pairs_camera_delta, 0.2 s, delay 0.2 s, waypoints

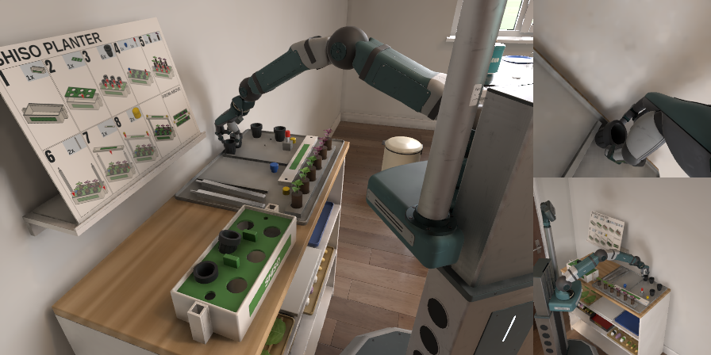R -134 -131 1266, 11 77 63, -90 -20 40, 26, tips 15 18 124, 16 74 125, 6 44 69. Base. Camera 1438, -4 -86 -51

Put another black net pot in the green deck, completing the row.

position x=+0 y=-5 z=-6 rotation rx=-0.1 ry=-0.3 rz=-0.2 grip=-14 thumb thumb_x=+1 thumb_y=+11 thumb_z=-2 index index_x=+1 index_y=-11 index_z=-2 middle middle_x=+0 middle_y=+0 middle_z=-4 | base forward=+0 left=+0 turn_left=+0.0
